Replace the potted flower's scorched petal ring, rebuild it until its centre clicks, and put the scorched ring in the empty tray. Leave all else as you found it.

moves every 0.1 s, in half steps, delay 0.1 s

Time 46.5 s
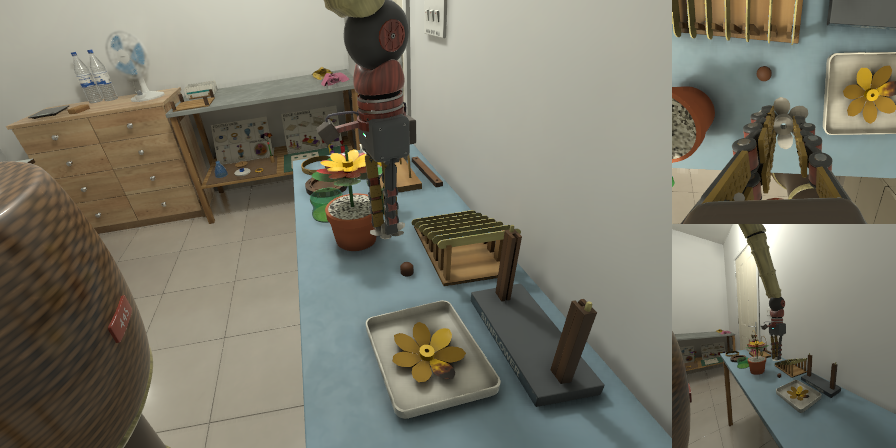C532 R512574379501600500523500403020e456419353

R474410567
R472418576
R470428583
R467438589
R465454596
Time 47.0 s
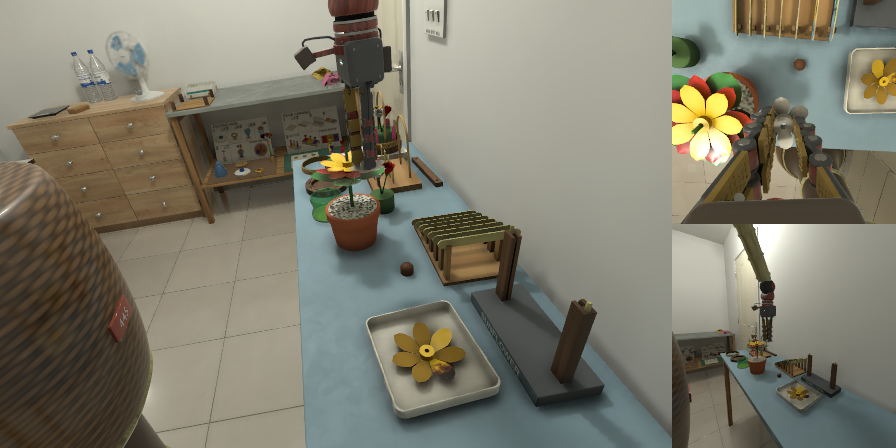C532 R504551400501600500523499403020e441405360

R464472597
R470498583
R478520563
R486534532
R494532511
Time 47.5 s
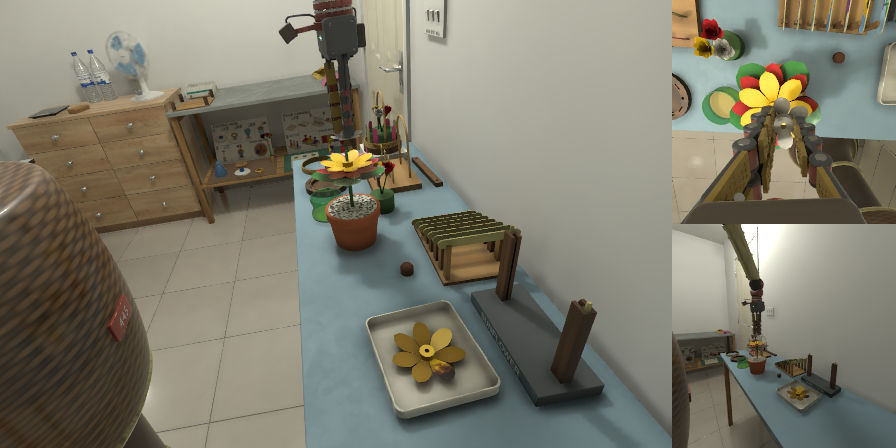C532 R497549421500600499523499403020e439409370

R497520497
hold
hold
hold
hold
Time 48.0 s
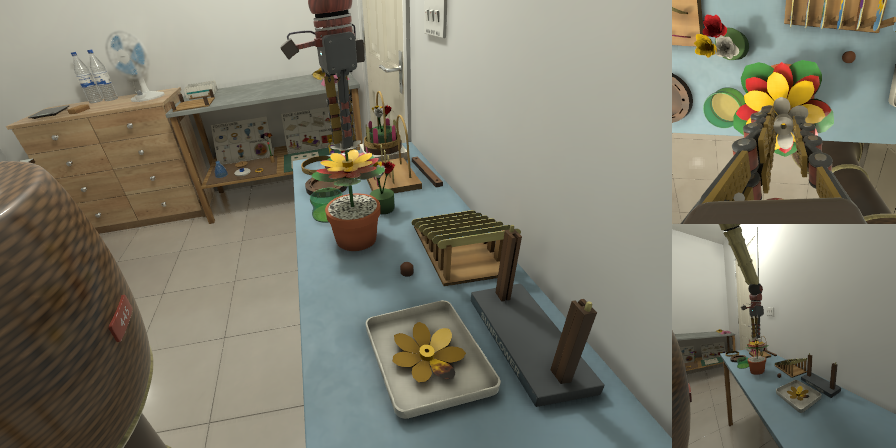C532 R497553422500600500523500403020e440411371

R497502497
R497506497
R497508497
R497508497
R497508497
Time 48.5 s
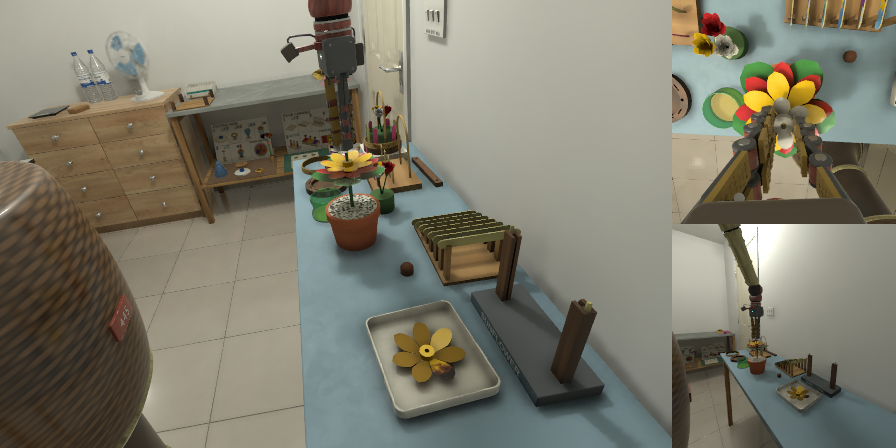C532 R497555422500600500523500403020e440412372

R497508497
R499508499
R497508497
R497508497
R497506497
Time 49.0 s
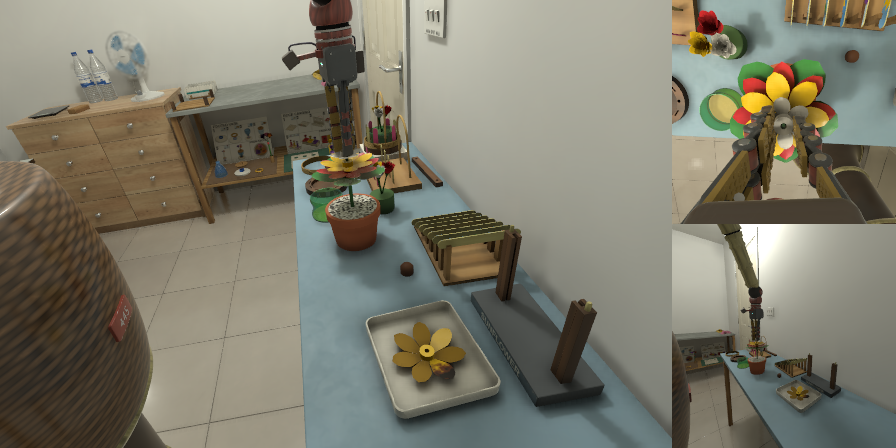C532 R496558422500600500523500403020e441413373

R497506497
R497506497
R497504497
hold
hold
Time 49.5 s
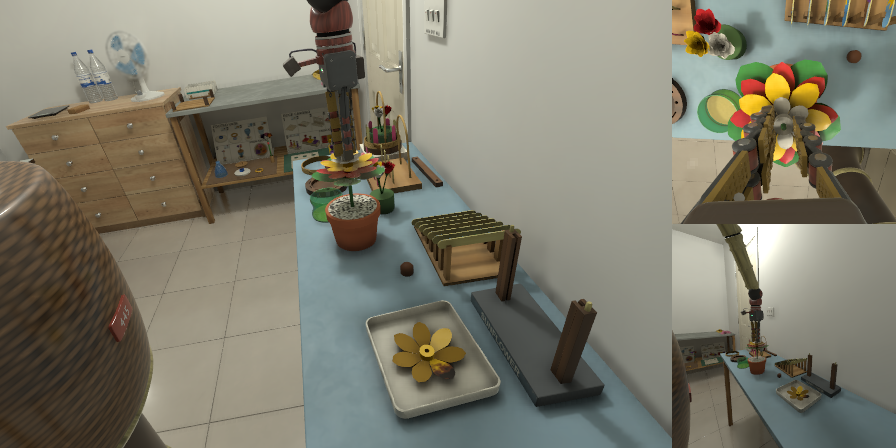C532 R496560422500600500523500403020e442415373

hold
hold
R497496497500500500518
hold
hold
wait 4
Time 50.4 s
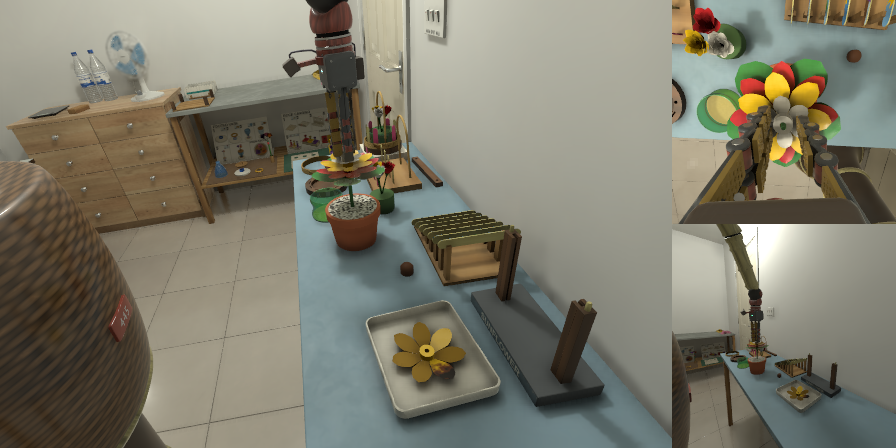C532 R496560422500600500523500403035e442414373

hold
R499496499
R499480499
R502460496
R509436486
